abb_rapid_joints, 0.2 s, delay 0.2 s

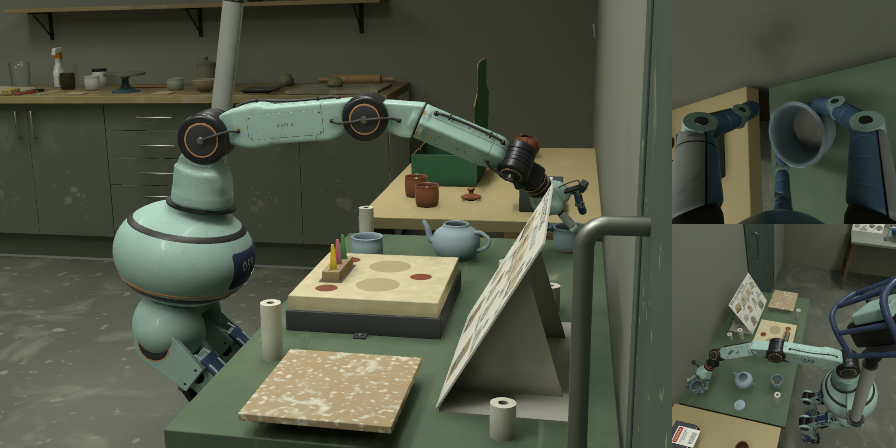R joints -4 68 36 49 39 106, 795 185 824, 51 53 -68, -47 -49 -73, 70, tips 0 -39 146, 40 20 146, -41 20 146. Torso joints 213. Base. Camera 769 -2018 1362, -24 94 -24, 97 24 -3
MoveAbsJ [-4.3,67.5,36.2,49.5,39.0,105.5], vmax, fine, tool0;
g_MoveTo 70.4;
Set_thumb [0.0,-39.4,145.8];
Set_index [39.5,20.2,146.5];
Set_middle [-41.0,20.3,146.5];
Set_torso [213.5];
Set_base [0.0,0.0,0.0];

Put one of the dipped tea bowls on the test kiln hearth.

MoveAbsJ [-4.3,67.3,36.3,49.4,39.0,105.7], vmax, fine, tool0;
g_MoveTo 55.4;
Set_thumb [0.0,-38.9,145.7];
Set_index [29.1,17.1,144.9];
Set_middle [-30.5,17.1,145.0];
Set_base [0.1,0.0,0.0];
